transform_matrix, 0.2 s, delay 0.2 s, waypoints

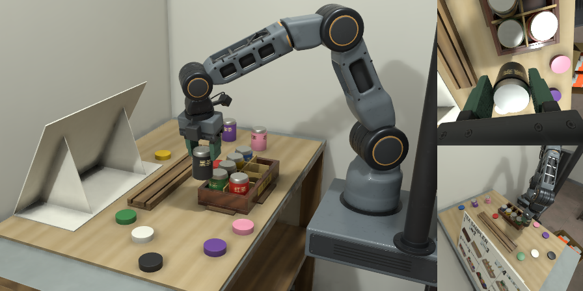R 444 200 975, -1 -20 -98, -100 4 0, 51. Base. Camera -54 1205 1444, 39 -84 -38, -91 -41 0
matrix: -0.042 -0.999 -0.005 0.444 -0.978 0.042 -0.202 0.200 0.202 -0.004 -0.979 0.975; gripper: 0.051
base: 0.000 0.000 0.000

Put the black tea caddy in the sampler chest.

matrix: -0.535 -0.837 -0.118 0.389 -0.819 0.548 -0.172 0.113 0.208 0.005 -0.978 0.990; gripper: 0.040
base: 0.000 0.000 -0.001
